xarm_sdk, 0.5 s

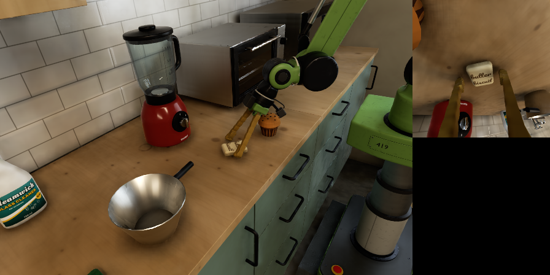R 481 -446 22, 41 -35 -84, 65 76 0, 86. Camera 1052 -43 495, -63 -57 -53, -62 78 -9
arm.set_servo_cartesian([480.6, -445.6, 21.7, 179.9, 32.8, 139.6])
arm.set_gripper_position(765)

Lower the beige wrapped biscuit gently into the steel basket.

arm.set_servo_cartesian([480.6, -445.7, 21.8, 179.8, 32.8, 139.6])
arm.set_gripper_position(447)
